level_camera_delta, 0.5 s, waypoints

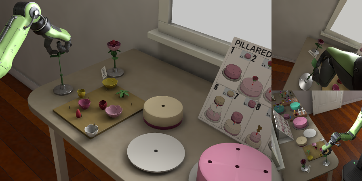R -285 577 1195, -10 99 13, 88 3 48, 0, tips 18 35 107, 19 56 108, 6 44 64, -11 42 58. Base. Camera 734, 0 52 85, 100 0 0

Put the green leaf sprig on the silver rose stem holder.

R500518500500500500499t500504498i501496498m500500500r500500500 B500500500
